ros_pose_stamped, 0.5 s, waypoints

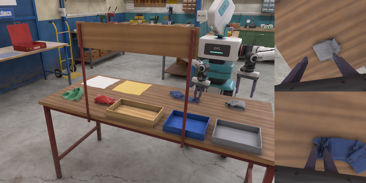R 476 -42 817, -1 -11 -99, -3 -99 11, 20. L 442 272 917, 0 0 -100, -27 -96 -1, 90. Base. Camera 2022 311 1523, -80 -46 -39, -50 87 0
right_pose: {position: {x: 0.4761, y: -0.0424, z: 0.8166}, orientation: {x: 0.998, y: -0.016, z: -0.002, w: 0.053}}
right_gripper: {position: 0.0200}
left_pose: {position: {x: 0.4418, y: 0.2725, z: 0.9174}, orientation: {x: -0.991, y: 0.135, z: -0.002, w: 0.002}}
left_gripper: {position: 0.0897}
base: {forward: 0.0000, left: 0.0000, turn_left: 0.000}

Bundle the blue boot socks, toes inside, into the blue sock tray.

right_pose: {position: {x: 0.4757, y: -0.0517, z: 0.8161}, orientation: {x: 0.998, y: -0.016, z: -0.002, w: 0.053}}
right_gripper: {position: 0.0005}
left_pose: {position: {x: 0.4420, y: 0.2721, z: 0.9172}, orientation: {x: -0.991, y: 0.135, z: -0.002, w: 0.003}}
base: {forward: 0.0001, left: 0.0000, turn_left: 0.000}
